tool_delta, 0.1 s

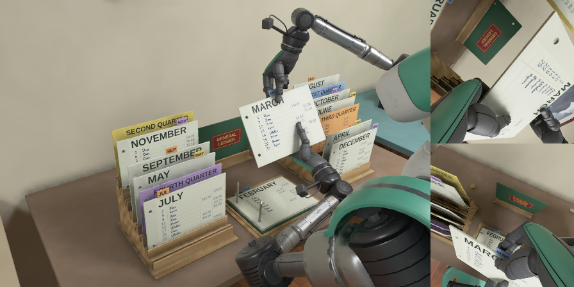R 176 383 961, 3 81 -58, -47 52 71, 0, tips 14 40 124, 21 54 124, 5 52 124, -10 42 56, -22 42 51. L 242 460 943, -15 -84 52, 43 -53 -73, 0, tips 16 -39 124, 21 -52 126, 4 -52 124, -13 -50 122, -28 -50 110. Base. Camera 738, 1 48 88, 100 -2 0

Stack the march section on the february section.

R501500499500500500500t499500500i500501500m497501500r500500500l500500500 L500500500500500500500t504469485i497521490m500506497r501505498l501502499 B500500500
